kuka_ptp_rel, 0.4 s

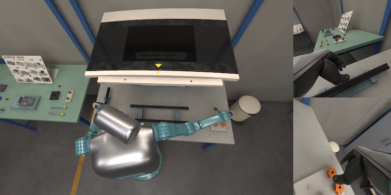R joints 13 36 82 70 3 -70 -8, 159 -812 83, 0 0 -100, 24 -97 0, 28, tips 15 17 125, 16 76 126, 6 44 74. L joints 19 21 -32 121 -21 -105 111, 483 245 130, 52 -12 -85, -24 -97 -1, 23, tips 15 -28 124, 22 -66 125, 4 -65 126. Torso joints 332. Base. Camera -134 -179 1336, 44 0 -90, -17 -98 -8

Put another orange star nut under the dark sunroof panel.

R: PTP_REL {A1 -0.33, A2 -1.39, A3 0.13, A4 -1.77, A5 0.14, A6 3.18, A7 -0.13}
R: GRIP(27.7)
